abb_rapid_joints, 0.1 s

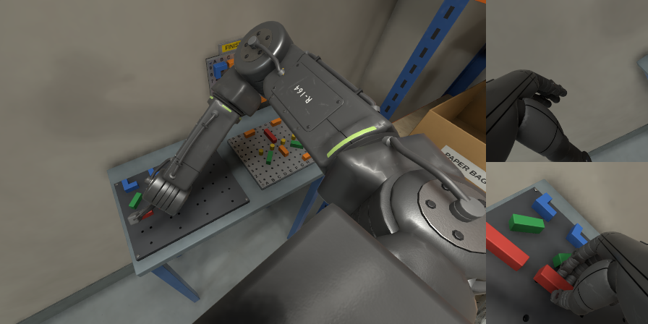R joints 92 22 -129 114 36 -70 123, 469 -72 921, 0 0 -100, 99 -14 0, 10, tips 12 27 104, 19 50 105, 5 50 106, -8 34 51, -17 33 46. L joints 144 61 -129 129 81 -67 68, 460 221 1208, 0 0 -100, -100 0 0, 81, tips 13 10 103, 18 -89 104, 3 -90 105, -11 -90 102, -24 -88 86. Torso joints 819. Base. Head -38 53. Camera 113 -45 1481, 47 -38 -80, -62 -78 0
T_ROB_R: MoveAbsJ [92.5,22.4,-129.1,114.0,35.8,-69.7,122.6], vmax, fine, tool0;
T_ROB_R: g_MoveTo 9.9;
T_ROB_R: Set_thumb [12.5,27.4,104.5];
T_ROB_R: Set_index [19.2,50.1,105.4];
T_ROB_R: Set_middle [5.2,49.6,106.0];
T_ROB_R: Set_ring [-8.2,33.8,50.7];
T_ROB_R: Set_little [-17.3,32.7,45.9];
T_ROB_L: MoveAbsJ [143.8,60.8,-128.5,129.2,81.0,-66.5,67.5], vmax, fine, tool0;
T_ROB_L: g_MoveTo 80.6;
T_ROB_L: Set_thumb [12.6,10.3,103.3];
T_ROB_L: Set_index [17.7,-89.0,104.3];
T_ROB_L: Set_middle [3.3,-89.5,105.2];
T_ROB_L: Set_ring [-10.5,-90.1,102.1];
T_ROB_L: Set_little [-23.7,-87.9,85.7];
Set_torso [819.2];
Set_base [0.0,0.0,0.0];
Set_head [-38.5,52.9];

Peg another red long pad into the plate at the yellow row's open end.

T_ROB_R: MoveAbsJ [96.6,26.6,-130.0,118.0,35.5,-65.9,117.0], vmax, fine, tool0;
T_ROB_R: g_MoveTo 0.0;
T_ROB_R: Set_thumb [14.4,45.0,98.0];
T_ROB_R: Set_index [18.0,41.6,102.3];
T_ROB_R: Set_middle [4.6,39.3,101.5];
T_ROB_R: Set_ring [-7.9,33.8,49.0];
T_ROB_R: Set_little [-17.1,32.7,44.8];
T_ROB_L: MoveAbsJ [143.8,60.7,-128.5,129.1,81.0,-66.5,67.6], vmax, fine, tool0;
Set_base [-0.1,-0.1,0.0];
